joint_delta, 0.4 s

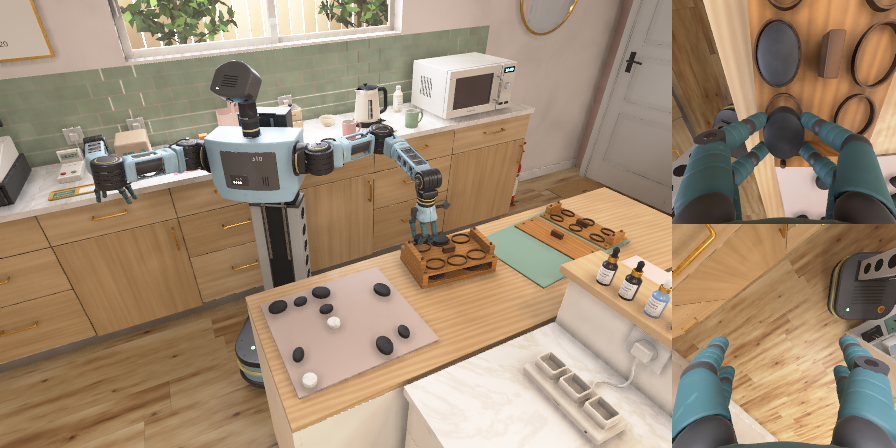R joints 98 26 84 116 83 89 -52, 78 -591 182, 0 0 -100, 0 100 0, 112, tips 19 -66 131, 19 66 131, -19 66 131, -19 -66 131. L joints 89 142 -96 113 -92 83 -3, 124 595 113, 0 -1 -100, 90 43 0, 31, tips 19 23 130, 19 -24 130, -19 -23 130, -19 23 130. Torso joints 681. Base. Camera 1302 514 916, -83 -16 -54, -16 99 -4

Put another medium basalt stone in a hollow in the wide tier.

R500500499500500500500500 L502500490500490490497486t500488496i500519493m500519493r500480493 B500500500
